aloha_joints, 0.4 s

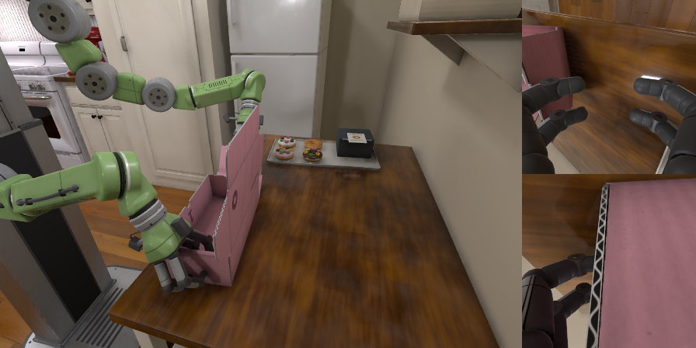R joints -4 -13 41 80 149 92 66, 581 -185 13, 51 -4 -86, 1 100 -5, 6, tips 18 -6 125, 18 16 126, -18 16 127, -18 -5 127. L joints 25 15 44 40 158 145 17, 550 271 66, 3 -59 -81, 0 81 -59, 46, tips 19 31 131, 18 -31 131, -18 -31 131, -18 31 131. Torso joints 683. Base. Camera 779 -501 444, -20 85 -49, 98 21 -3
[0.445, 0.266, 0.776, 0.696, 2.757, 2.527, 0.299, 0.37, 0.019, 0.031, 0.131, 0.018, -0.031, 0.131, -0.018, -0.031, 0.131, -0.018, 0.031, 0.131, -0.061, -0.228, 0.708, 1.390, 2.592, 1.598, 1.148, 0.04, 0.018, -0.006, 0.125, 0.018, 0.016, 0.126, -0.018, 0.016, 0.127, -0.018, -0.005, 0.127, 0.683, 0.000, 0.000, 0.000]

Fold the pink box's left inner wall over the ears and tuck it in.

[0.278, 0.130, 0.789, 0.899, 2.851, 2.453, 0.562, 0.37, 0.019, 0.031, 0.131, 0.018, -0.031, 0.131, -0.018, -0.031, 0.131, -0.018, 0.031, 0.131, -0.082, -0.239, 0.671, 1.390, 2.588, 1.528, 1.206, 0.00, 0.018, 0.002, 0.120, 0.018, 0.001, 0.118, -0.018, -0.003, 0.114, -0.018, 0.017, 0.110, 0.682, 0.000, 0.000, 0.000]
